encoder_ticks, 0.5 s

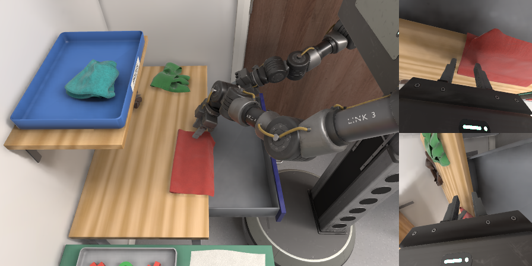R joints -22 19 -24 107 22 -28 -77, 405 -258 817, 82 0 -57, -57 0 -82, 30. L joints 34 -11 -74 53 -6 -67 79, 522 -97 784, 47 3 -88, -1 100 2, 42. Torso joints 881. Base. Camera 477 516 1557, 3 -61 -79, -100 -2 -2
1796,2261,1772,3266,2301,1731,1169,30,2440,1918,1210,2650,1981,1288,2950,42,881,0,0,2048

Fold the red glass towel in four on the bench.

1797,2261,1772,3265,2301,1732,1169,30,2441,1908,1205,2615,1985,1309,2949,42,882,0,0,2048
